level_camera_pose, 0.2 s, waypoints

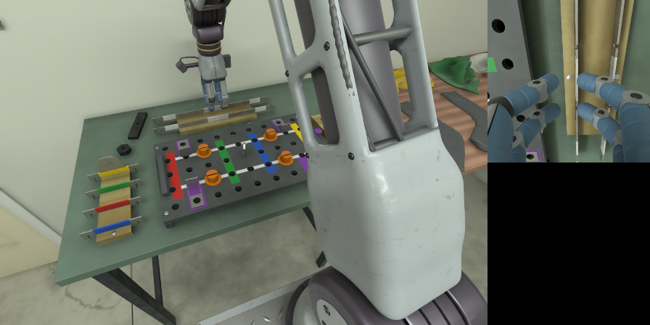R -85 392 611, 1 100 0, -33 0 94, 18, tips 18 -17 147, 18 17 146, -18 17 146, -18 -17 146. Camera 461, 0 73 68, 100 0 0
R479598403501600500467500594018t500500500i500500500m500500500r500500500

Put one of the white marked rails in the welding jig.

R479602405500600500467500595018t500501500
